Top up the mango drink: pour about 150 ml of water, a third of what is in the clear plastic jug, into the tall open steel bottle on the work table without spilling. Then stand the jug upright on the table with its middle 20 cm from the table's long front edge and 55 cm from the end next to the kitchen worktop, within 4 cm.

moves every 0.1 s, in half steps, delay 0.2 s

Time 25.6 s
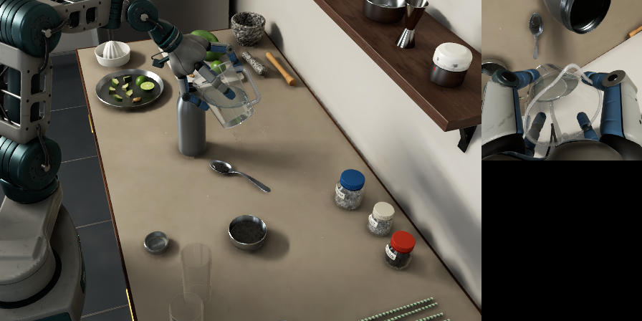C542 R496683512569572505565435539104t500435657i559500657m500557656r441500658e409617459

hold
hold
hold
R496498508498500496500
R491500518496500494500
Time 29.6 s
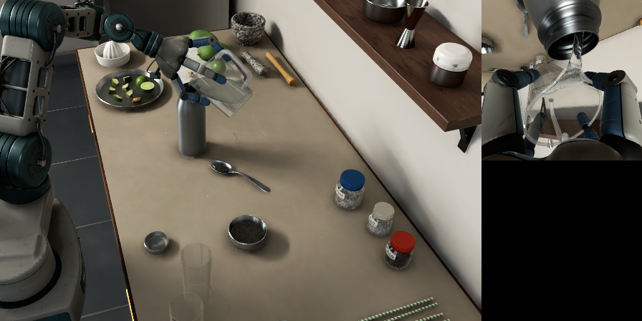C542 R492684523589544493541425552103t500434657i559500657m500557656r441500658e404628479

R498496500498500498500
R498496498498500496500
R498496500498500496500
R498498500498500496500
R498498500498500496500
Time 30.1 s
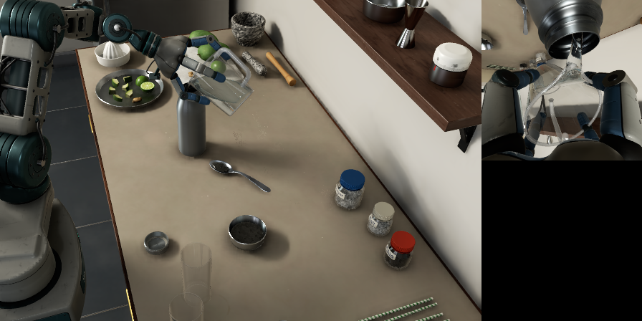C542 R492683523590542492540425553103t500434657i559500657m500557656r441500658e403629480

R498496500498500496500
hold
R498496500498500498500
hold
R500500498500500500500
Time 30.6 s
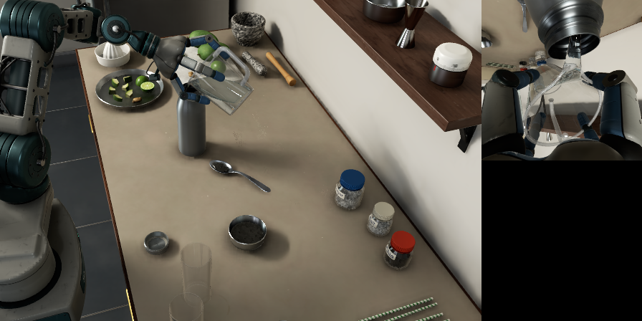C542 R492683523591540492538425554103t500435657i559500657m500557656r441500658e403629481

R502502496504500506500
R506504494507500512500
R506506494509500517500
R506510494509500519500e507486478
R506510494511500519500e507488478
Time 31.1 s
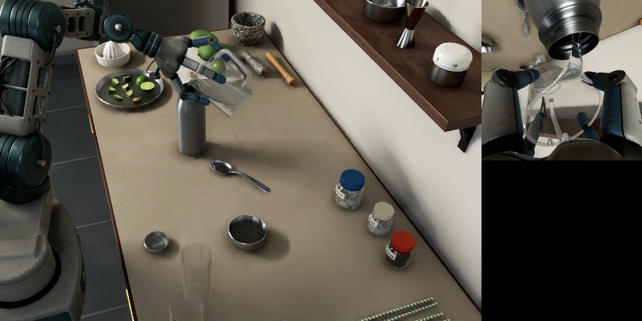C542 R492685523588548494544426551103t500435657i559500657m500557656r441500658e404627477

R506510496511500519500e509488478
R506510496509500517500
R504506496507500512500
R502504496505500510500
hold
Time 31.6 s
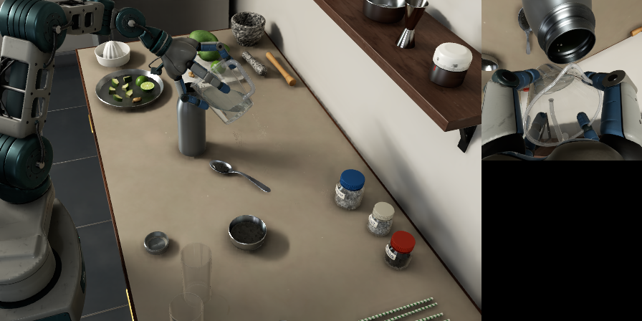C542 R494688522578563499557430544103t500435657i559500657m500557656r441500658e407624472

hold
hold
hold
hold
hold
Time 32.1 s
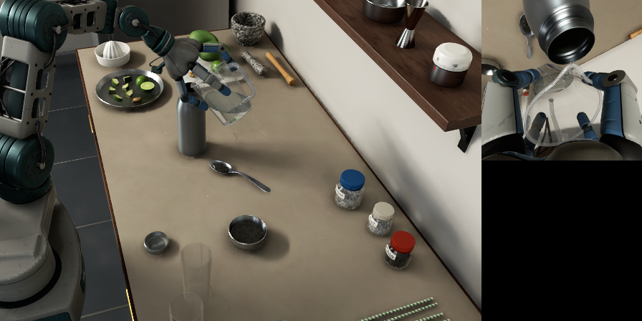C542 R494689522577564500558431543103t500435657i559500657m500557656r441500658e408623471

hold
hold
hold
hold
hold
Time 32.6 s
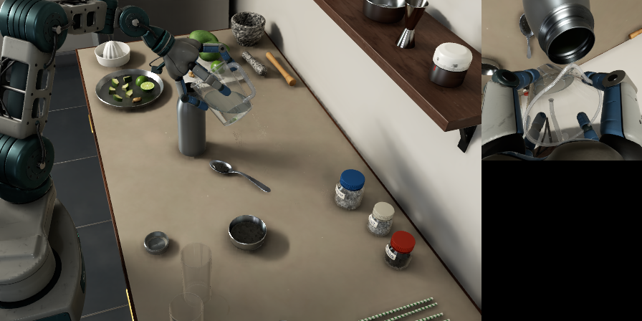C542 R494689522577564500558431543103t500435657i559500657m500557656r441500658e408623471

hold
hold
hold
hold
hold
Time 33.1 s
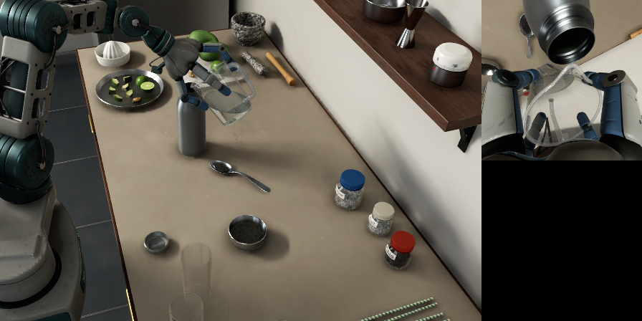C542 R494689522577564500558431543103t500435657i559500657m500557656r441500658e408623471

hold
hold
hold
hold
R499498490502500504500
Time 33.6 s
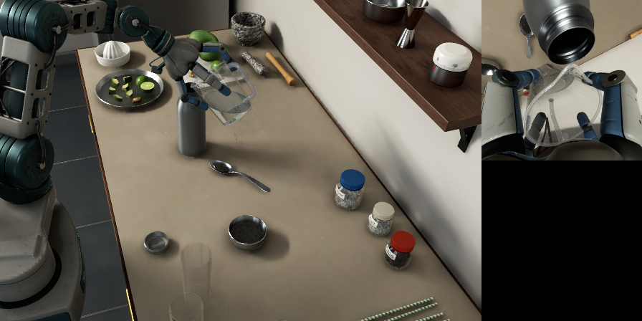C542 R494689522577564500558431543103t500435657i559500657m500557656r441500658e408623471

R495498480505500510500
R494498464507500512500
R491502451509500515500
R487508439511502519500
R484512429511502523500
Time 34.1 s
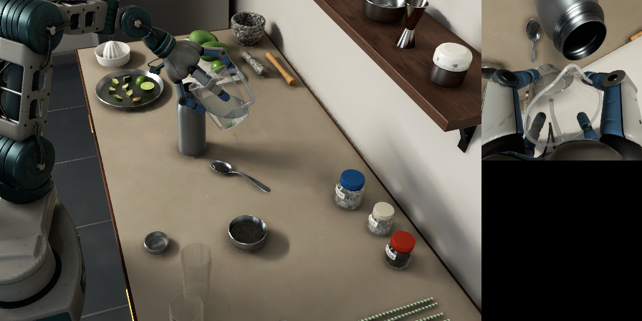C542 R493689515571571503564434540103t500435657i559500657m500557656r441500658e407619463

R482520423513502525500
R480526421515504527500
R480532423516504529500
R478538429516502529500
R476546433514502529500
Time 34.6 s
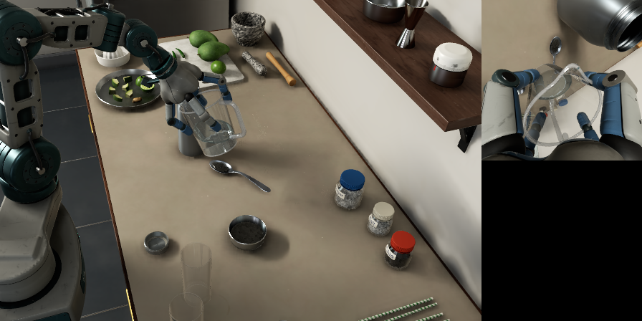C542 R487697495552584512579447529103t500435657i559500657m500557656r441500658e404614444

R476552437514502529500
R477560441514502529500
R477564445515502527500e526500503
R478564459511502521500e529500516
R483558473507502512500e533502516
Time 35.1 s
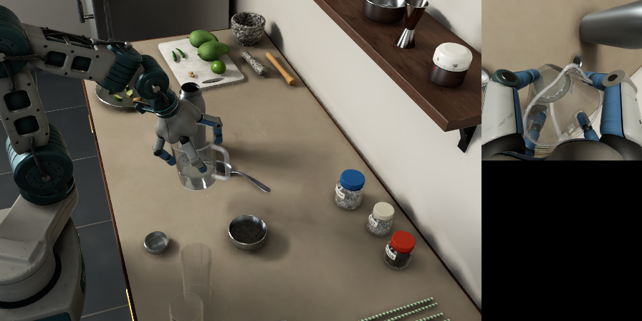C542 R480712479529592525591466521103t500435657i559500657m500557656r441500658e405614438

R489546483e529504512
R495536490e521506511
R496528496
R498520498
R500514498
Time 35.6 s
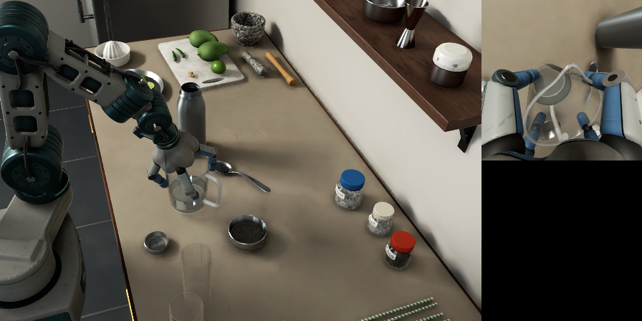C542 R477725475524593528593470519103t500435657i559500657m500557656r441500658e413614441

R500510498
R500504500
hold
hold
R500502500500500502500t500521498i472500496m500474496r529500495
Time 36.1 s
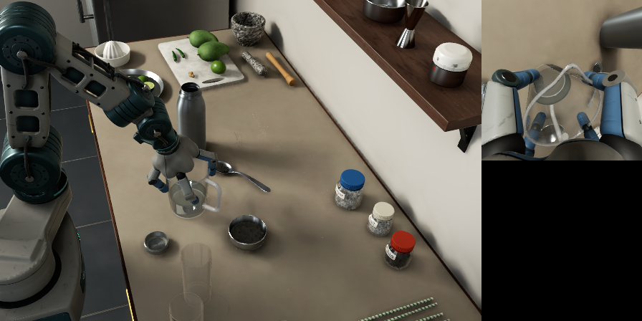C542 R478727475524593528593470519103t500435657i559500657m500557656r441500658e415615442

Rt500499500i501500500m500501500r501500500
Rt500498500i502500500m500502500r498500500
Rt500496500i503500500m500504500r496500500
Rt500491500i511500500m500514500r488500500
Rt500478500i526500500m500528500r473500499
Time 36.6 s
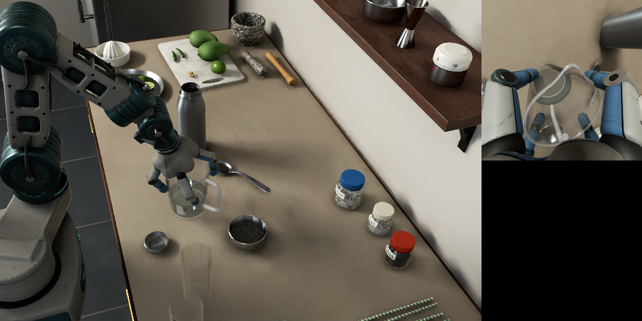C542 R478728475524593527594471520110t500432657i563500657m500561656r438500658e415615442

Rt500483500i525500500m500526500r477500499
Rt500492500i514500500m500515501
Rm500504500r496500500
hold
R498494498t500494500i506500500m500506500r493500500
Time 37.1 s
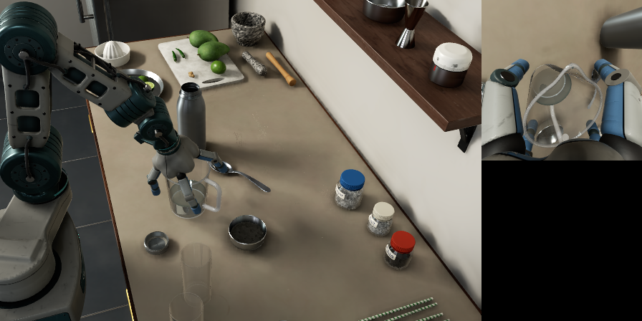C542 R478728475523593528594471520156t500413657i588500657m500588657r413500657e415615442

R496484496
R494468494r495500500e462500498
R493450490
R487434485
R487424483
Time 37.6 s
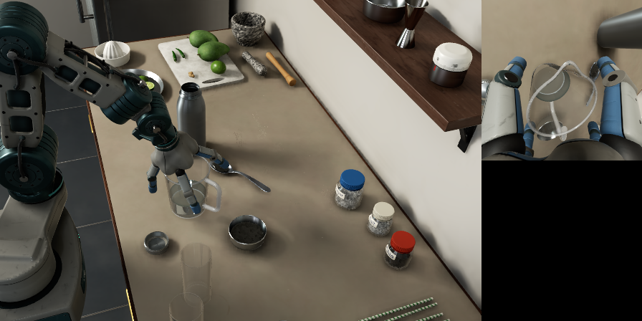C542 R476721473524593528594471519160t500407657i594500657m500594657r406500657e408614441

R487420483
R487422485500500500500
R491436487
R492454492
R496472494
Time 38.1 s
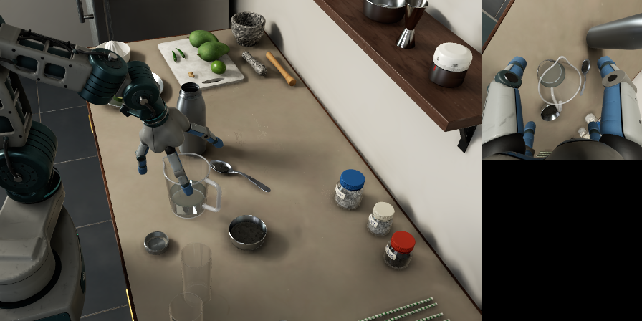C542 R473701469524593528593470519160t500407657i594500657m500594657r406500657e392614439

hold
hold
hold
hold
hold
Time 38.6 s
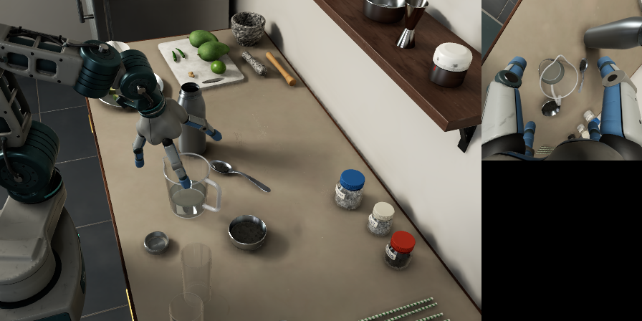C542 R472697469524593528594470519160t500407657i594500657m500594657r406500657e390614439

hold
hold
hold
hold
hold
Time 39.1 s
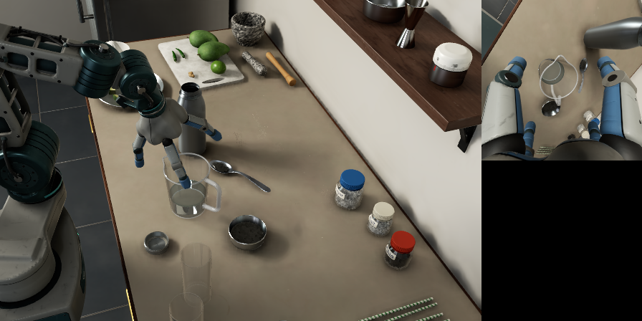C542 R472697469524593528594470519160t500407657i594500657m500594657r406500657e390614439

hold
hold
hold
hold
hold
